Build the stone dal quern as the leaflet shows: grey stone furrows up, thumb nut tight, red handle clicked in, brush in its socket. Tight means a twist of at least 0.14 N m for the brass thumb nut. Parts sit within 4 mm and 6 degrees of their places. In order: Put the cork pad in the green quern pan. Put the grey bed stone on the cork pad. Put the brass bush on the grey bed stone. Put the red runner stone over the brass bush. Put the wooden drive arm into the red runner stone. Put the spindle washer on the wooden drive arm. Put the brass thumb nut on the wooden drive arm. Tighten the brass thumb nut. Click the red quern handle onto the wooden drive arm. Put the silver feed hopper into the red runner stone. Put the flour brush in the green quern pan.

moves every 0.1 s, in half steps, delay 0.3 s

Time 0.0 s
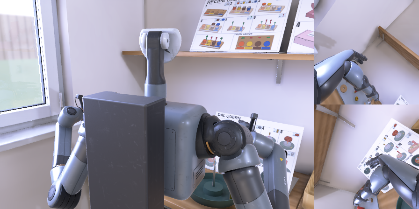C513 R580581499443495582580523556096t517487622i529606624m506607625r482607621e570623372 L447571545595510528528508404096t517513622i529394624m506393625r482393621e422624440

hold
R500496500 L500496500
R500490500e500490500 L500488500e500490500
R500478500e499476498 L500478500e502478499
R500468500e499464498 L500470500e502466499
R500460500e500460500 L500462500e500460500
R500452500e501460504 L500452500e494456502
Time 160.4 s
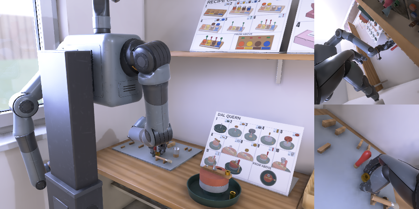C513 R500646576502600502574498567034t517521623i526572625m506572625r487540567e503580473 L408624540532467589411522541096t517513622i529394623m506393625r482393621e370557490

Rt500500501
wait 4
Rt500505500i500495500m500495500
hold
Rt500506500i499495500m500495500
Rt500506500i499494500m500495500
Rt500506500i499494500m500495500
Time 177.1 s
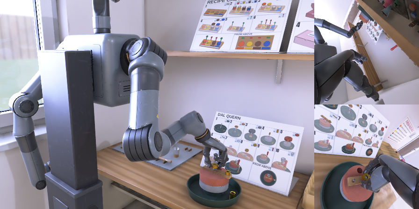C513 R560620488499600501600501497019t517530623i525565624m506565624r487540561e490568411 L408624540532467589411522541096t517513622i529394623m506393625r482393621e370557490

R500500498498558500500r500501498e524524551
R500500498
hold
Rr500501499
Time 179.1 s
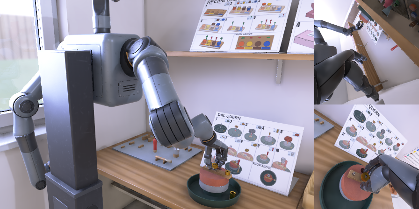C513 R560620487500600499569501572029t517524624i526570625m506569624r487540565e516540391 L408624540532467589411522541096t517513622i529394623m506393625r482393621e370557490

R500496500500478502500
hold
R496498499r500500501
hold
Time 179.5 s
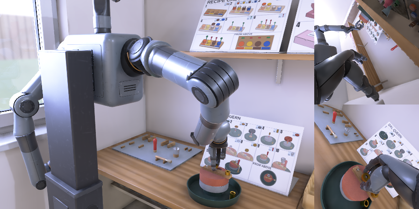C513 R560620487500600499531501595029t517524624i526570625m506569624r487540565e535520394 L409624540532467589411522541096t517513622i529394623m506393625r482393621e370557490

hold
R500502502502500500500t500505500i499494500m500499500
R500502502502504500500m500499500
R498502502502514500500t500505500i500496500m500501500
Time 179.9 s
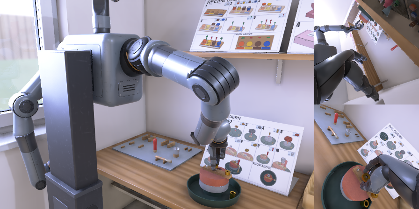C513 R560620487500600499531501595030t517524624i526570625m506570625r487540566e536520394 L408624540532467589411522541096t517513622i529394623m506393625r482393621e370557490

R498500500500528500500t500505500i500500499m500501500
R500500500500556500500t500502500
R502502500500580500500t500503499i500494499m500497500e379618492
R500500500500592500500t501506498i499492499m500495499r500500497
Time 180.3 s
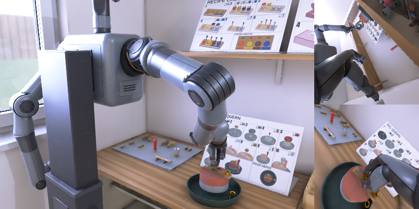C513 R559620487499600500541500591023t517529624i525566625m506570625r487540566e530526392 L408624540532467589411522541096t517513622i529394623m506393625r482393621e370557490

R500500502498596500500t501509497i499490498m500494498e387620545
R502500502498596500500t501511497i499489497r500500497
R504500499498596498500t502512497m500496499r500500497
R502500500498596498500t502514496i499489497m500496499r500500497e443588595
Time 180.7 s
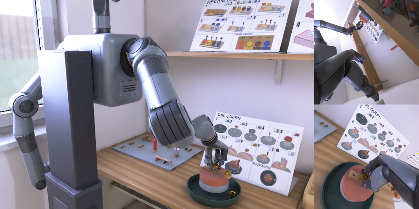C513 R560620488499600501588501547020t517531623i525567625m506567624r487540564e505552395 L408624540532467589411522541096t517513622i529394623m506393625r482393621e370557490

R502500500498594500500r500500497
R502502500498594500500r500500497
R502502500498588500500e489548603
R500500498498554500500
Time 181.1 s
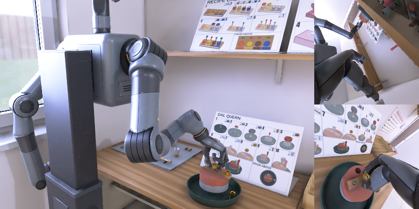C513 R560620488500600501597500477019t517530623i525565625m506565624r487540560e491571416 L408624540532467589411522541096t517513622i529394623m506393625r482393621e370557490

R500500498498518500500r500501499
hold
hold
R501500496500498502500t502511497i499493498m500498499r500501499
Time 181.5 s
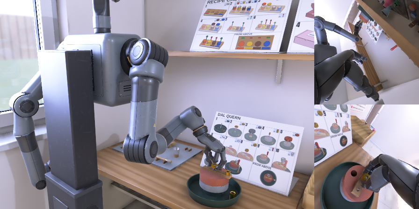C513 R561620489500600500579500439019t516530623i525565625m506565624r487540558e489578430 L408624540532467589411522541096t517513622i529394623m506393625r482393621e370557490

R501500496500496502500t500504499i500497499m500499500r500500499
R501500494500486500500t500499500i500501500m500501500r500499500
R499500494500470500500m500502500r500499501e510486458
R499500494500442500500t500499500i500502500m500503500
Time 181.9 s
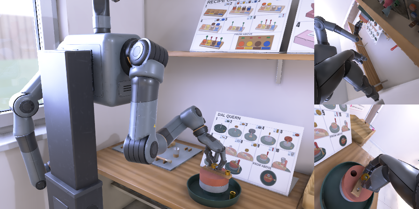C513 R561620489500600500579501439020t516529623i525565625m506565624r487541557e489578430 L408624540532467589411522541096t517513622i529394623m506393625r482393621e370557490

R499500496500416500500t499499500i500503500m500503500e527446397
R499498496500406500500t499498500i500503500
R498498498502402500500m500500501e547414394
R498500500502402500500m500499500
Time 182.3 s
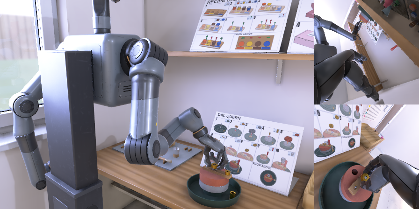C513 R561620488500600500597500475025t516526624i525567625m506568624r487541558e493571415 L408624540532467589411522541096t517513622i529394623m506393625r482393621e370557490

R496500501502402502500t500499500i500501500m500499500r500500504e577394418
R496498501502402502500t501499500m500501500r500499505
R496496501502402500500r500500505e613372461
R496496501502402500500r500500503
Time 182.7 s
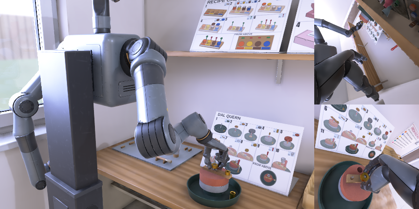C513 R560621487500600499590501544028t516525624i526570625m506568624r487540559e506552395 L408624540532467589411522541096t517513622i529394623m506393625r482393621e370557490

R496498501502408502500
R498498500502442502500
hold
R496498501500496502500
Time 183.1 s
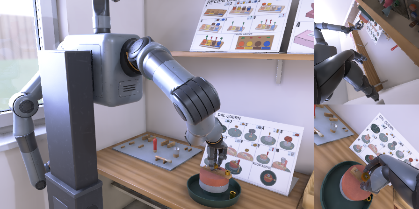C513 R560621487500600500539500592029t517524624i526570625m506569624r487540564e531525392 L408624540532467589411522541096t517513622i529394623m506393625r482393621e370557490

Rr500500501
Rr500500502
Rt500504500i500496500r500500502
R500502502t500506500i499494500
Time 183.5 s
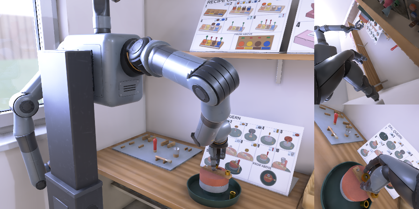C513 R560620487500600500531500595029t517524624i526570625m506570624r487540564e535520394 L408624540532467589411522541096t517513622i529394623m506393625r482393621e370557490

R498500502500504500500i499494500
R498500500500514500500t500505499i500499499
R498500500500528500500t500501499i500497499
R500500500500554500500t501506498i499494498m500497499r500500499
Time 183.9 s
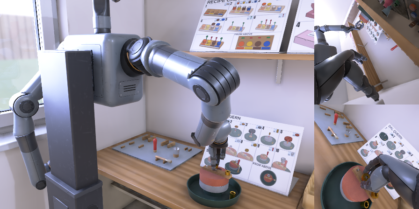C513 R560620487499600500532500595023t517529624i525567625m506570624r487540566e535521394 L408624540532467589411522541096t517513622i529394623m506393625r482393621e370557490

R502500500500580500500t501511497i499491498m500494498r500500497e379620492
R502500500500594498500t502513496i499491498m500494498e373628517
R502500500498596498500t501511497m500496499r500500497
R502502500498596500500t501512497i499490498r500500497
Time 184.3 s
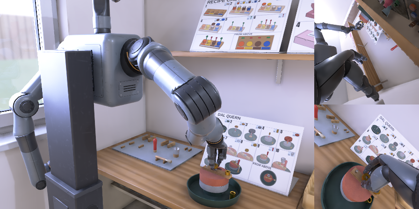C513 R560620488499600501566500576020t517531623i525566625m506568624r487540565e518538390 L408624540532467589411522541096t517513622i529394623m506393625r482393621e370557490

R504502499498594500500t501513496i499489497m500495499r500500497
R504502497498594500500m500496499r500500497e443586593
R504502497498596500500i499491497r500500497
R503502495498596500500
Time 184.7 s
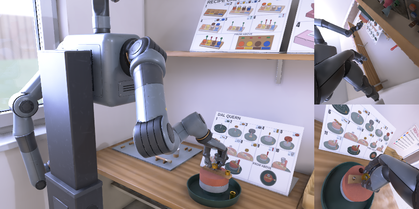C513 R560620489499600501599500513019t517531623i525565625m506566624r487540561e496562404 L408624540532467589411522541096t517513622i529394623m506393625r482393621e370557490

R501502496498588500500e491548600
R499502496498554500500t502515496r500501499
R499500496
R499500494498502502500
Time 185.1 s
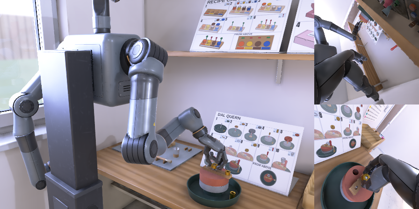C513 R560620489500600501584501445018t517530623i525564625m506566624r487540558e489577427 L408624540532467589411522541096t517513622i529394623m506393625r482393621e370557490

Rr500501499
hold
Rt501511497i499493498m500498499
Rt500504499i500498499m500499499
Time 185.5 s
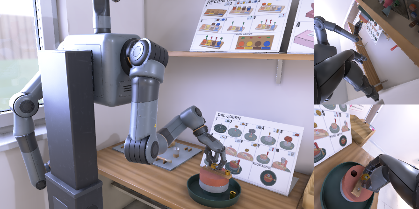C513 R561620489500600501579501438019t517530623i525565625m506566624r487541557e490578430 L408624540532467589411522541096t517513622i529394623m506393625r482393621e370557490

R499500492498494500500t500499500i500501500m500501500r500499501
R499502492498484500500t500499500i500501500
R499502494500470500500t500499500i500502500m500502500
R499500496500442500500t500499500i500502500m500503500e519466422
